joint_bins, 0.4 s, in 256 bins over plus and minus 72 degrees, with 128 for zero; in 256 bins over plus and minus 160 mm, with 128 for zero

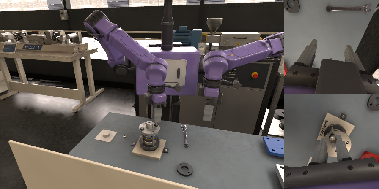R joints 146 17 47 115 -23 -68 151, 400 -54 147, 0 0 -100, 94 35 0, 24. L joints 131 50 63 123 -35 -98 -10, 397 157 171, 0 0 -100, -97 26 0, 70. Torso joints 724. Base. Camera 1064 -57 557, -91 -7 -41, -7 100 -2

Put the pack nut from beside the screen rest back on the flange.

117 153 141 139 113 109 61 65 128 128 128 128 128 128 128 189 128 128 128 128
